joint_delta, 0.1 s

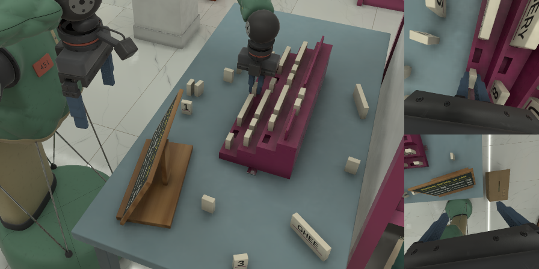R joints 0 121 32 123 -48 95 -136, 487 -372 361, 0 0 -100, 0 -100 0, 110. L joints 117 37 -119 110 -73 72 147, 726 124 43, 0 0 -100, 99 -14 0, 13. Torso joints 500. Base. Camera 813 -919 877, -16 69 -70, 97 24 0

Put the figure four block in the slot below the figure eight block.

L500499500500500500500514 B500500500
